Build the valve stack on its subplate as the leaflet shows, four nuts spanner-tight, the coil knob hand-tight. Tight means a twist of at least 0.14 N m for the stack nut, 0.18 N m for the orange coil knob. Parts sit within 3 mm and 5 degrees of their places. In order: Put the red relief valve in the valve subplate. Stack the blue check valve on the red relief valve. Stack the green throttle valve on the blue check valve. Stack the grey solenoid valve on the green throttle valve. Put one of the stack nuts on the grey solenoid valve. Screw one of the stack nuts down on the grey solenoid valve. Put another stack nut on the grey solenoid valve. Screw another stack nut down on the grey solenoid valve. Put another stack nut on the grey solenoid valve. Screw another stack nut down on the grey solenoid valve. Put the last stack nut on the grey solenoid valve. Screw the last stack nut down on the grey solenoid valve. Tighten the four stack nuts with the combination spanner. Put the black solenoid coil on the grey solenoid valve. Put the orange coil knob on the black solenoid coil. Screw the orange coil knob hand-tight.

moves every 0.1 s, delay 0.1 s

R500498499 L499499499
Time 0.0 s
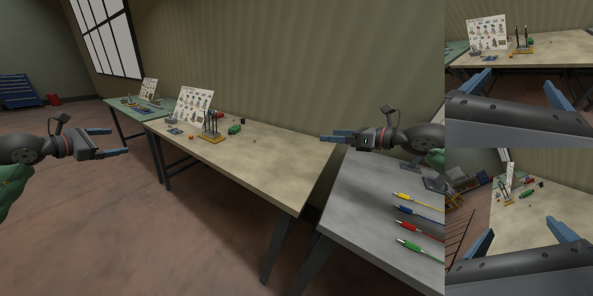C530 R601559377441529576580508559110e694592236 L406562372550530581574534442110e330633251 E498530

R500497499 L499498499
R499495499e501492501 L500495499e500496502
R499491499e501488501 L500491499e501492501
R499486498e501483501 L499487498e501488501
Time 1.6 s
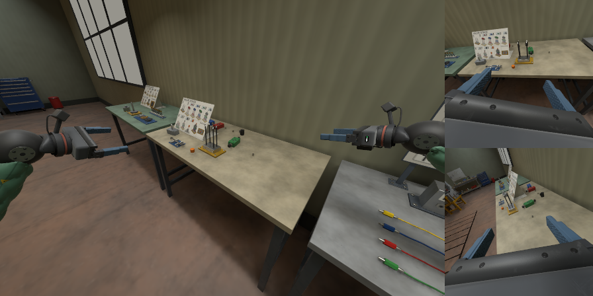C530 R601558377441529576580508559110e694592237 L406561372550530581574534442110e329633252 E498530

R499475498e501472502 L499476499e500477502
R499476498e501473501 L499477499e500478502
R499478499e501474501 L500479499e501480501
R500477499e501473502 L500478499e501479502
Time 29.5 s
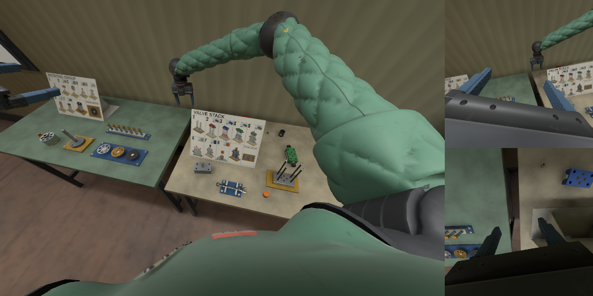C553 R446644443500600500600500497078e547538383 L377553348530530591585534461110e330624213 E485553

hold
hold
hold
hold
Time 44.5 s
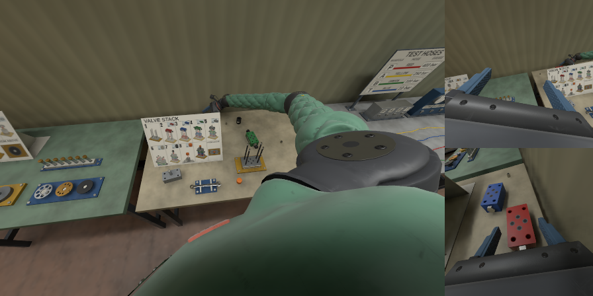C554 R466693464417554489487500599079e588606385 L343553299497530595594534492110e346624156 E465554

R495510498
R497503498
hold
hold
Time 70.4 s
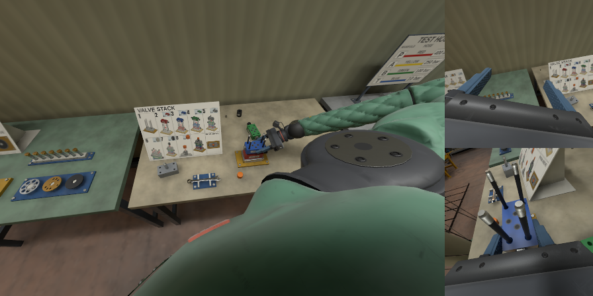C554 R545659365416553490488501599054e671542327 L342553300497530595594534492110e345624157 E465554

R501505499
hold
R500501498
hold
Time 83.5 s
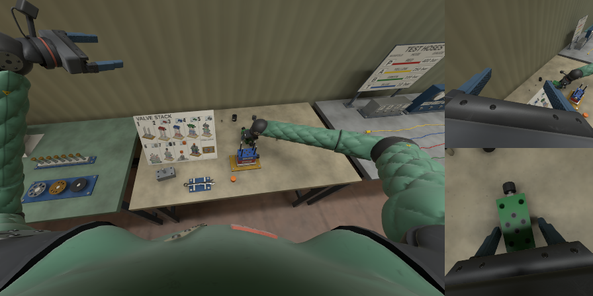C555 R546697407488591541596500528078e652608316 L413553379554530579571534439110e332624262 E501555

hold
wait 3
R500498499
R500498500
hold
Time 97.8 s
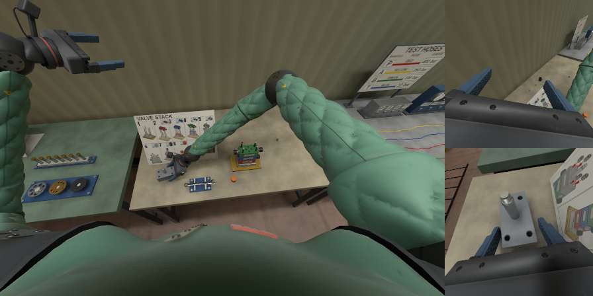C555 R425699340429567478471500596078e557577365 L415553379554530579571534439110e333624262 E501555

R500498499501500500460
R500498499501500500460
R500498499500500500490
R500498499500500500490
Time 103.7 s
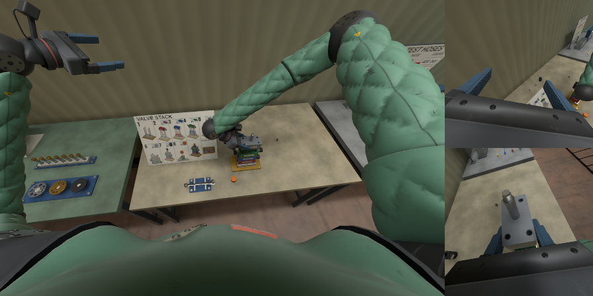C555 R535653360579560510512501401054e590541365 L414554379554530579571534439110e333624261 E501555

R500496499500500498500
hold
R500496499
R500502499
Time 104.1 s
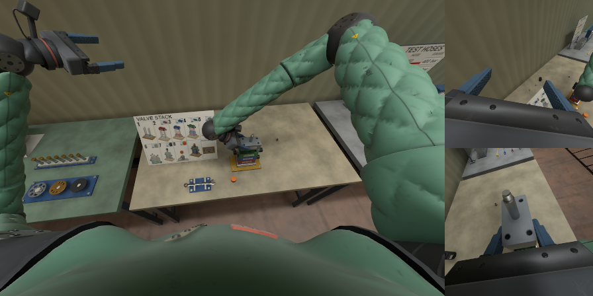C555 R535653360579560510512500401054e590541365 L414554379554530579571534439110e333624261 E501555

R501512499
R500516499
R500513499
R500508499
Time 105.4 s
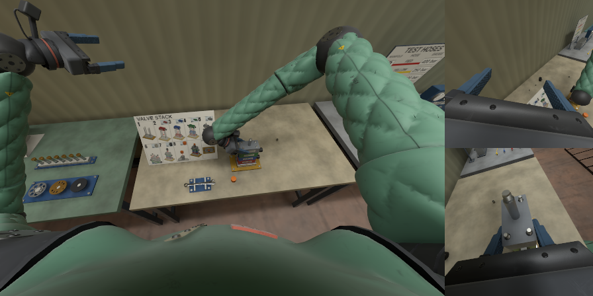C555 R535662361580559510512500401053e587548366 L414554379554530579571534439110e333624262 E501555

hold
hold
R501499498500500500500
hold
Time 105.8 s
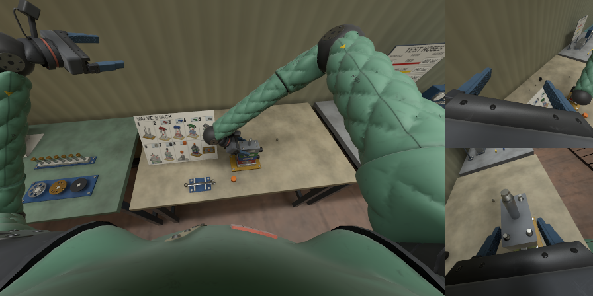C555 R535662361580560510512501401074e587547366 L414554379554530579571534439110e333624262 E501555

hold
hold
R490489498500500500460
R478479497500500501460
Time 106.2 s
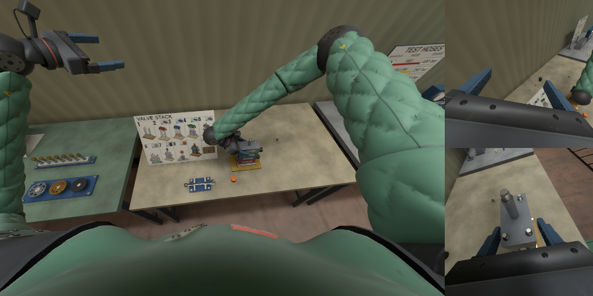C555 R535662361580559510512501401074e587547366 L414554379554530579571534439110e333624262 E501555

R470473497500499501460
R469471502500497502468
R470468519499493506500
R469463539499487511500e500468498
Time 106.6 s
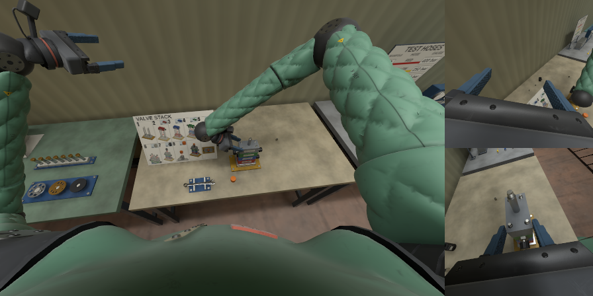C555 R525653360578561511514499401053e581544366 L414553379554530579571534439110e332624261 E501555

R477470554497483514500e515468495
R490484543497485512500e519483495
R500493523499492507500
hold
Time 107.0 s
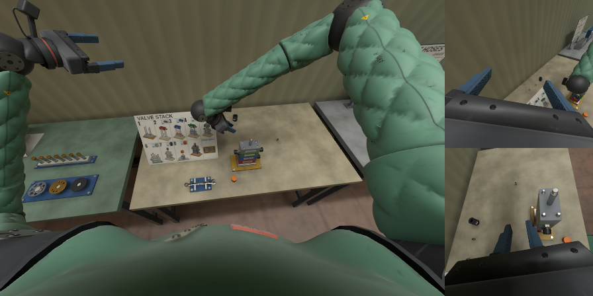C555 R517643379564574523534500406029e587532365 L414554379554530579572534439110e334624262 E501555

hold
hold
hold
R496499516498494504500
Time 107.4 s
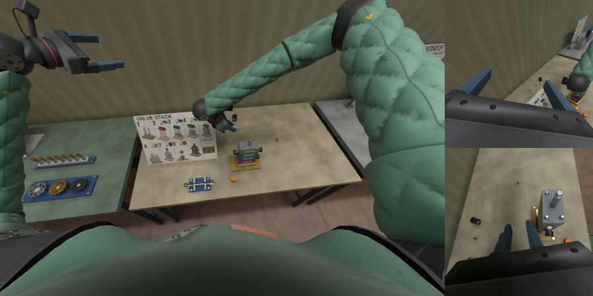C555 R517643379563574523534501406029e588531365 L414553379554530579571534439110e333624262 E501555

R493500535496488509500
R492501550493483514500e521503496 L503498499
R490502558491480516500e522508496
R488502563490478516500e522512496
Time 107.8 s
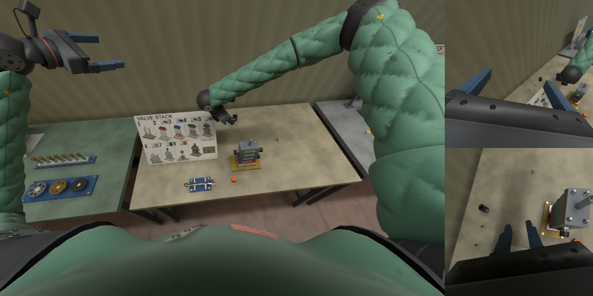C555 R514644395547584527551499414029e594531363 L415553379554530579571534439110e333624262 E501555

R487505563489477516500e516520498
R487513561488477515500e507528501
R488523556488479513500
R490536549488482511500
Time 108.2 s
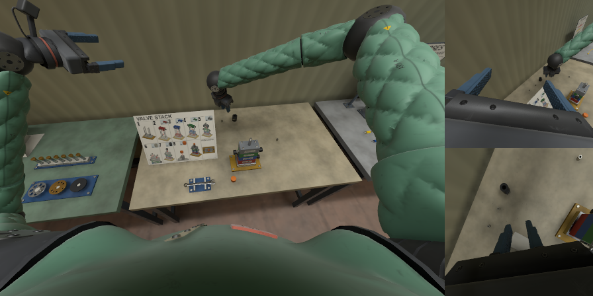C555 R508648421520596522576499434029e601537362 L414553379554530579571534439110e333624262 E501555

R492544542490484509500
R494551535491486507500e472553505
R495556530492488505500
R495555525494490504500
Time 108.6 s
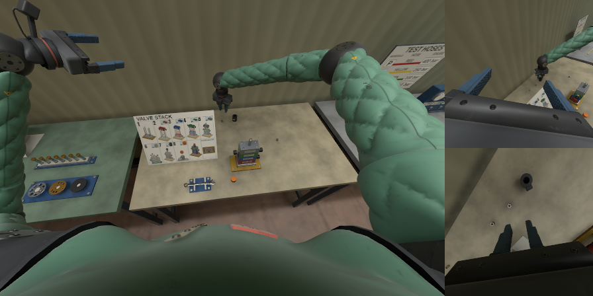C555 R504668438506599508588499453029e595556363 L414554379554530579571534439110e333624261 E501555

R496552521494491504500
R498540516496493503500e464544498
R499526510498495502500e470530498
R501511504
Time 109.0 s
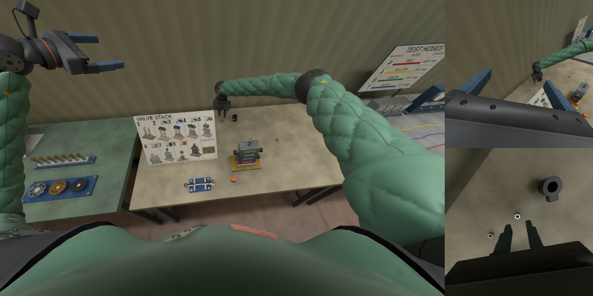C555 R502688447501600500593500464029e582577363 L414553379554530579571534439110e333624261 E501555

hold
R502499498500500500500
R501498499
hold
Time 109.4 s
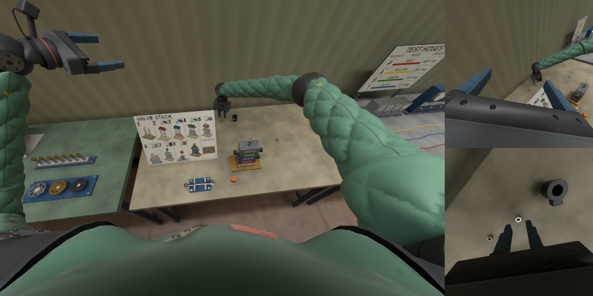C555 R502690448500600500593500464029e581578363 L414553379554530579571534439110e333624261 E501555

hold
hold
hold
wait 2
R501509499500505500500
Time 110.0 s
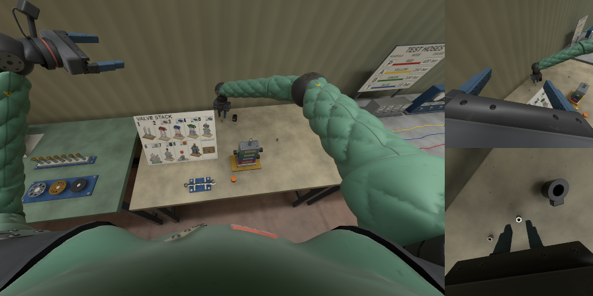C555 R502690448500600500593500464029e581578363 L414554379554530579571534439110e333624261 E501555

R500519499500510500500
R500522498500510500500
R500518498501507500500
R500513498
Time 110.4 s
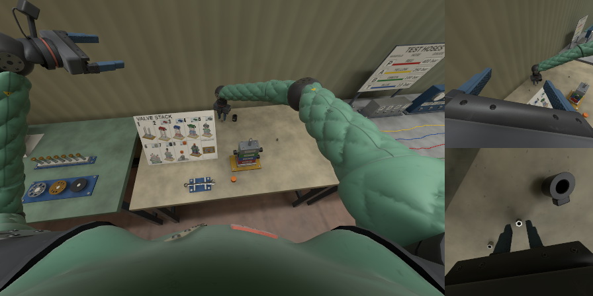C555 R502697448501600500589499454029e577585362 L414554379554530579571534439110e333624261 E501555

R501509498500501501500e483512498
R501504498500501501500e485509499
hold
hold
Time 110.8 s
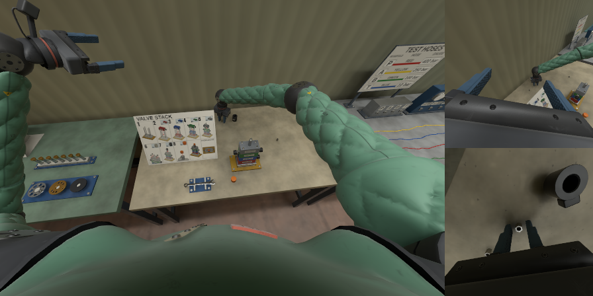C555 R502701447500600500588500452029e576586362 L414553379554530579571534439110e333624261 E501555

hold
R501498499500500500470
R501498499
hold
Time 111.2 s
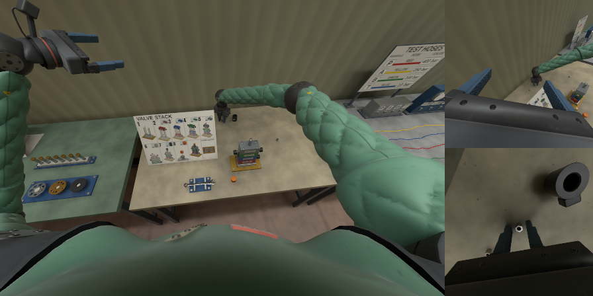C555 R502701447500600500588500452019e576586362 L414553379554530579571534439110e333624261 E501555

hold
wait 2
R502486497500499500500
R502473494500497500500
R505464487500493500500
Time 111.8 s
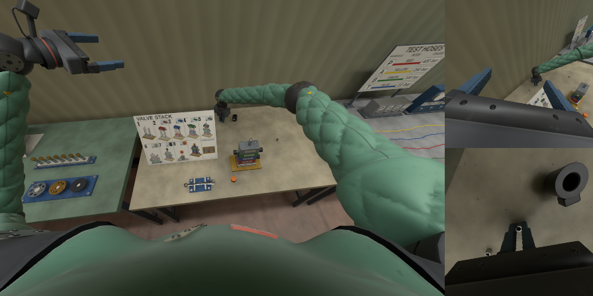C555 R502700447500600500588500452012e577585362 L414553379554530579571534439110e333624261 E501555

R507462477500488500500e523476502
R511459468500483500500e530471501
R512457461499480500500e533470498
R513455457499478500500e535471496
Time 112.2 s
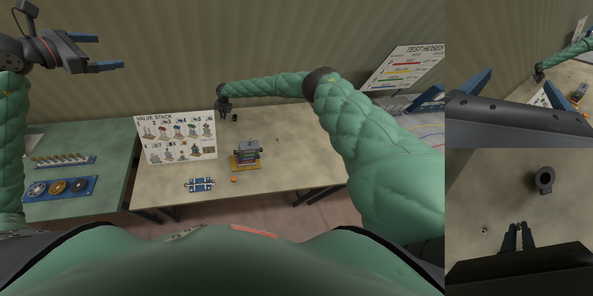C555 R504684439500600501594500467012e591572363 L414553379554530579571534439110e333624261 E501555

R513456457499477500500e533472494
R513457458499477500500e530474493
R514456458499477500500e529474492
R514459455499476499500e527475491
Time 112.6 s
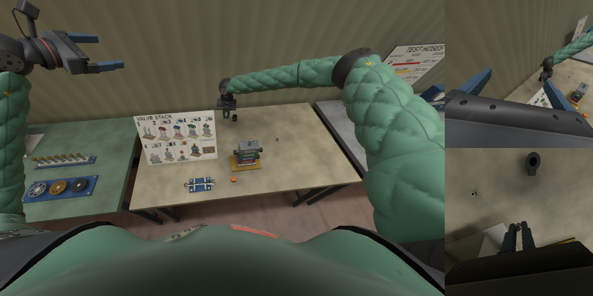C555 R509666422500600501600500499012e608558360 L414554379554530579571534439110e333624261 E501555

R514462453499475499500e526477490 Le500500503
R515465449499473500500e527480488
R517473447499472500500e526483487
R517481445499470500500e524487487
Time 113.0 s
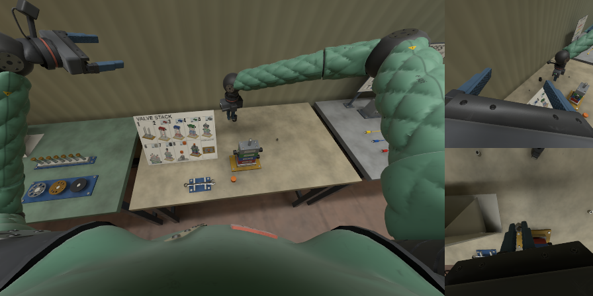C555 R515650402500600501594500535012e622546354 L414553379554530579571534439110e333624261 E501555

R518488442499469500500e525492486
R518494440499468500500e524496486
R518498440499468500500e521497487
R517500443499469499500e517500489
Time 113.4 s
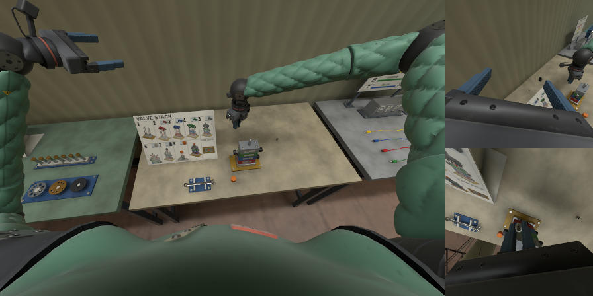C555 R522645379500600501570500572012e634540347 L414553379554530579571534439110e332624262 E501555

R515499449499472499500e516499490
R512500461499479500500e510499493
R508500474499487500500
R504499487500493500500
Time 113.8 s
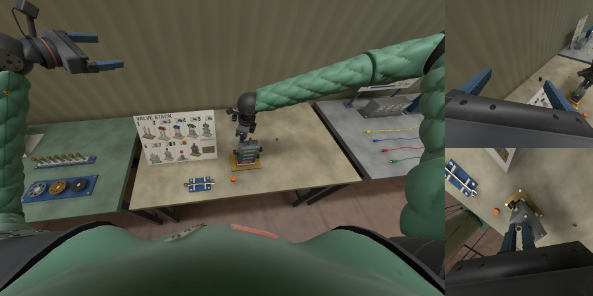C555 R527645359500600500537500593012e642538343 L414553379554530579571534439110e332624262 E501555

hold
hold
hold
hold
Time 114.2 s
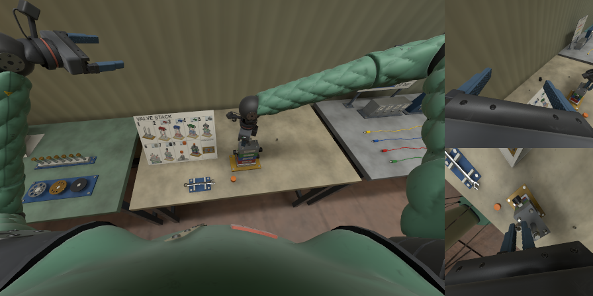C555 R528645356500600500531500595012e643538342 L414554379554530579571534439110e332624262 E501555

hold
hold
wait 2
R502508499
R502515499
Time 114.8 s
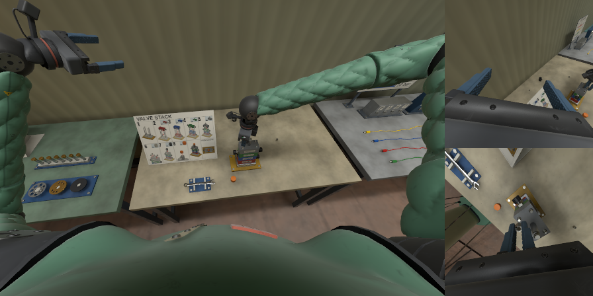C555 R528645356500600500531500595012e643538342 L414554379554530579571534439110e332624262 E501555

R502516499
R502511499
R502507499
R501505498
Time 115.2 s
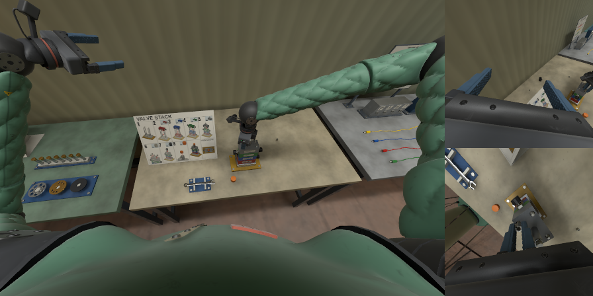C555 R529652356500600500531500595012e642542342 L414554379554530579571534439110e332624261 E501555

R501504498
R501503499
hold
hold
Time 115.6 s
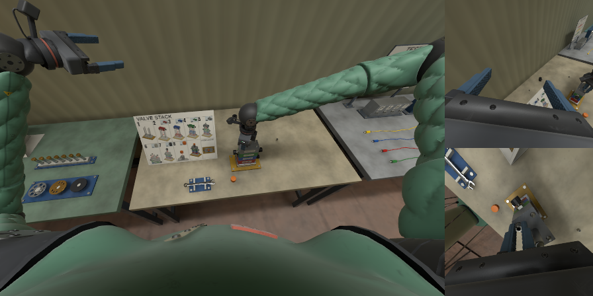C555 R529653356500600500531500595012e642544343 L414554379554530579571534439110e332624262 E501555

R501501499500524500500
R501500498500547500500e502513499
R501500498500556500500
R501500498500559500500e503517497
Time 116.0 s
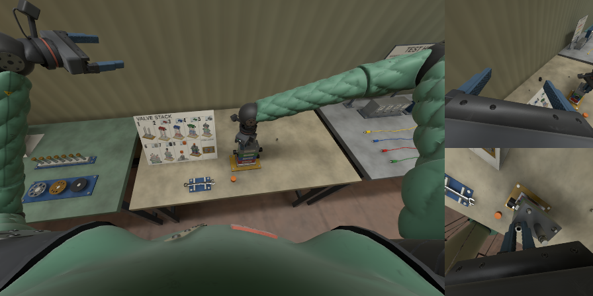C555 R529653356500600500567500574012e643546342 L414553380554530579571534439110e332624262 E501555

R501500499500559500500
R501500499500558500500e503515498
R501500499501557500500
R501500499500557500500
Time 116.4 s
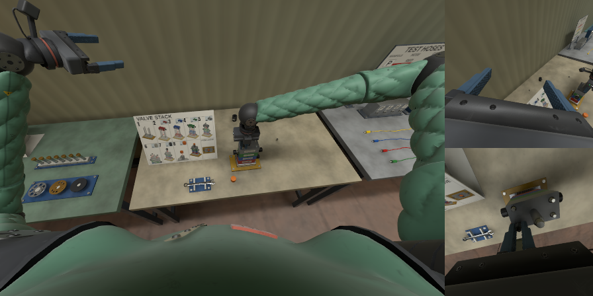C555 R529653356500600500600500497012e645552341 L414553379554530579571534439110e332624262 E501555

R501500499500558500500e501516498
R501500499500559500500
R501500499500558500500
R501500499500557500500e501518497
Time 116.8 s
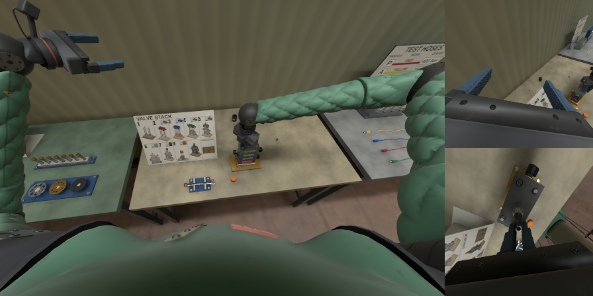C555 R528653356500600500564500424012e647558339 L414553379554530579571534439110e332624262 E501555

R501500499501559500500
R501500499501558500500e501516497
R501500499500557500500
R501500499500558500500e501516497
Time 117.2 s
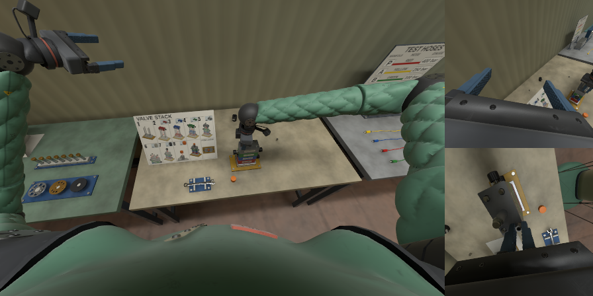C555 R528653356500600500485500401012e649565337 L414553379554530579571534439110e332624262 E501555

R501500498500557501500
R501500498500558501500e500516496
R501500498500559500500
R501500498500558500500
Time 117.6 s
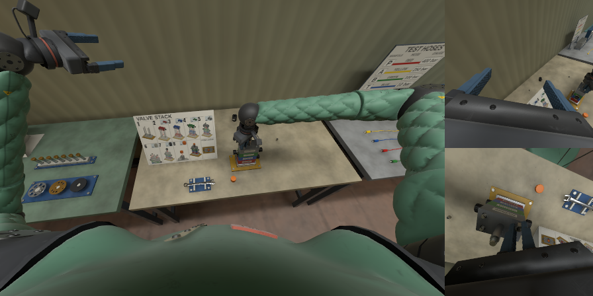C555 R528653356500600500416500446012e650571334 L414553379554530579571534439110e332624262 E501555

R501500498500557500500e500517496
R501500498500558500500
R501500498500557500500
R501500498500557500500e500517495
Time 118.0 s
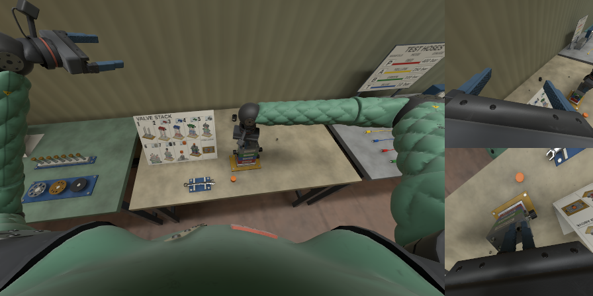C555 R528653356500600500404500527012e651578332 L414553379554530579571534439110e332624262 E501555

R501500498500557500500
R501500498500558500500e499517495
R501500498501557500500
R501500498501540500500
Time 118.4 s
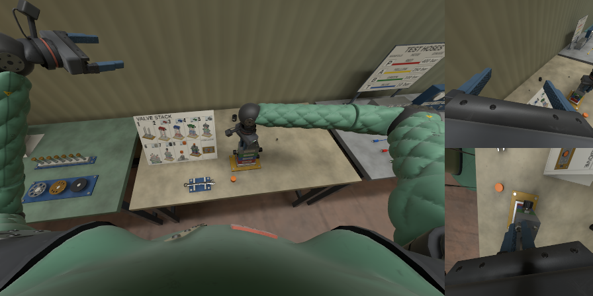C555 R529653356500600500457500590012e651585329 L414553379554530579571534439110e332624262 E501555

R501499498500518500500
hold
hold
R501499498500499501510
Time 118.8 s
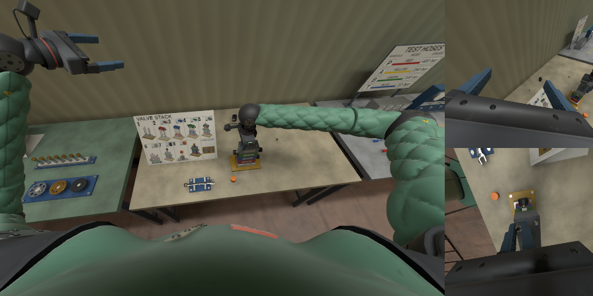C555 R529653356500600500482500598012e651589328 L414553379554530579571534439110e332624262 E501555

R501499498500499500508
R501498498500494500500e497496504
R500498500500486500500
R500498500500468500500
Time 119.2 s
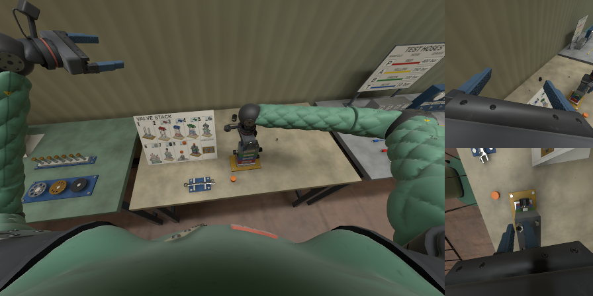C555 R529653356500600500473500596020e651587329 L414553379554530579571534439110e332624262 E501555

R501499499500451500500e498487507
R501499499500443500500
R501499498500442500500e497484508
R501498498499442500500
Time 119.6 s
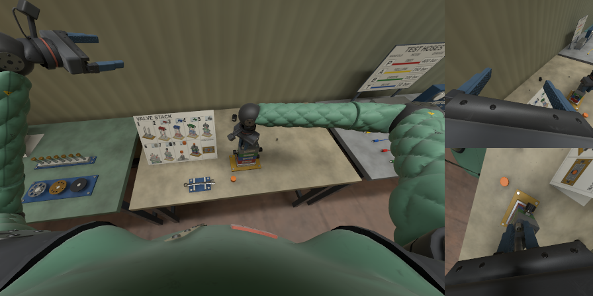C555 R528653356500600500419500559020e651583330 L414553380554530579571534439110e332624262 E501555

R501498499499442500500e497483508
R501499499500442500500
R501499499500442500500e496484508
R501499499500442500500
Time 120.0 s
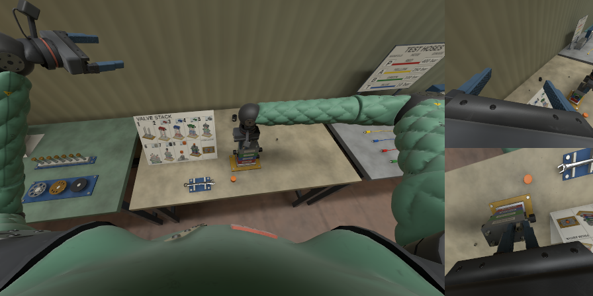C555 R529653356500600500402500478020e651576333 L414553379554530579571534439110e332624262 E501555

R501498499500441500500e496485507
R501499499500441500500
R501498499500443500500e495485507
R501499499500443500500
